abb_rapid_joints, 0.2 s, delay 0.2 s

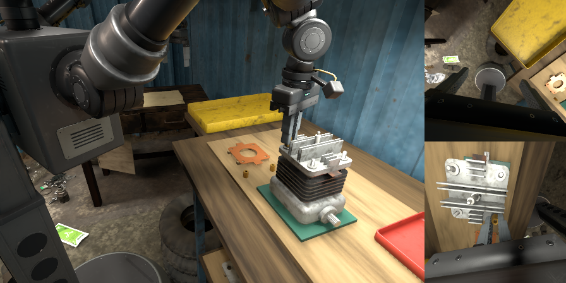R joints -1 131 -11 124 -56 27 -130, 330 -526 1034, 0 0 -100, -98 20 0, 13. L joints 127 0 -114 76 -77 42 163, 550 48 1102, 0 0 -100, 0 -100 0, 110. Torso joints 682. Camera -173 -690 1297, 70 53 -48, 61 -79 0
T_ROB_R: MoveAbsJ [-0.7,131.2,-10.9,123.7,-56.3,27.4,-129.9], vmax, fine, tool0;
T_ROB_R: g_MoveTo 13.0;
T_ROB_L: MoveAbsJ [127.2,0.0,-113.9,75.9,-77.2,41.7,162.7], vmax, fine, tool0;
T_ROB_L: g_MoveTo 110.0;
Set_torso [682.2];

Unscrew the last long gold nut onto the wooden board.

T_ROB_R: MoveAbsJ [-0.3,131.6,-10.9,123.5,-56.4,28.2,-132.8], vmax, fine, tool0;
T_ROB_R: g_MoveTo 28.0;
T_ROB_L: MoveAbsJ [127.2,0.0,-113.9,76.0,-77.2,41.7,162.7], vmax, fine, tool0;
